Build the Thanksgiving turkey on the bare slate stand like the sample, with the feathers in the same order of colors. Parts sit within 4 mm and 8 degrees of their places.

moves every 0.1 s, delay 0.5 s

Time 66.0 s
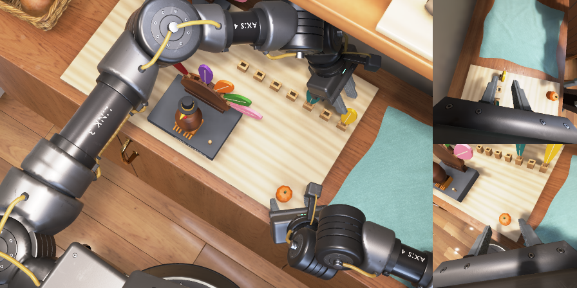C574 R541803308492582557599500513058e607743260 L570787354542587473446500416030e482706351

L512523493
L511522493
L508515495
L504508497
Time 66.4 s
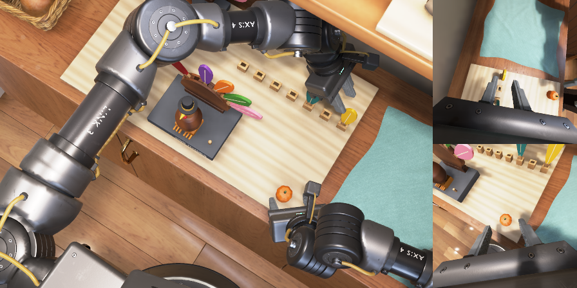C574 R541803308492582557599500513058e607743260 L570789354542587473446500416030e484708351

hold
hold
L500500500500500500470
L500500500
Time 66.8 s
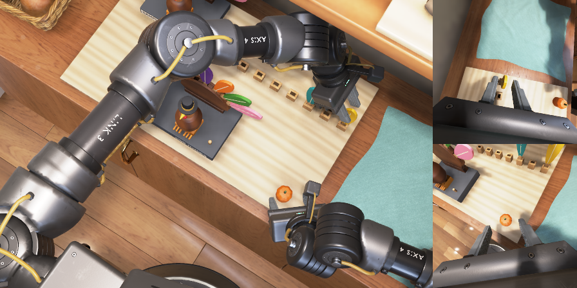C574 R541803308492582557599500513058e607743260 L575797351542587473446500416030e489714347

hold
hold
hold
hold
